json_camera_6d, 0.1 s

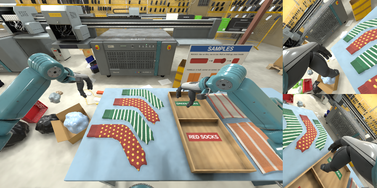R 220 34 494, 0 74 67, -36 -62 69, 58, tips 15 11 124, 21 84 125, 4 86 125. L -298 -15 522, 0 75 66, 0 66 -75, 53, tips 15 -13 124, 21 -80 126, 4 -82 125. Base. Head 0 42. Camera 1384, 0 -74 -67
{"right": {"position": [0.220, 0.034, 0.494], "rotation": [-0.932, 0.241, -0.270, -0.362, -0.623, 0.694], "gripper": 0.058, "thumb": [0.015, 0.011, 0.124], "index": [0.021, 0.084, 0.125], "middle": [0.004, 0.086, 0.125]}, "left": {"position": [-0.298, -0.015, 0.522], "rotation": [1.000, -0.001, 0.001, 0.001, 0.664, -0.748], "gripper": 0.053, "thumb": [0.015, -0.013, 0.124], "index": [0.021, -0.080, 0.126], "middle": [0.004, -0.082, 0.125]}, "base": [0.000, 0.000, 0.000], "head": [-0.001, 0.735]}

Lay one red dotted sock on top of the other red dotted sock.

{"right": {"position": [0.193, 0.038, 0.506], "rotation": [-0.919, 0.263, -0.293, -0.394, -0.614, 0.684], "gripper": 0.046, "thumb": [0.015, 0.022, 0.123], "index": [0.021, 0.076, 0.124], "middle": [0.004, 0.080, 0.124]}, "left": {"position": [-0.273, -0.017, 0.558], "rotation": [1.000, -0.001, 0.001, 0.001, 0.668, -0.744], "gripper": 0.044, "thumb": [0.015, -0.014, 0.124], "index": [0.021, -0.077, 0.126], "middle": [0.004, -0.078, 0.125]}, "base": [0.000, 0.000, 0.000], "head": [0.001, 0.733]}
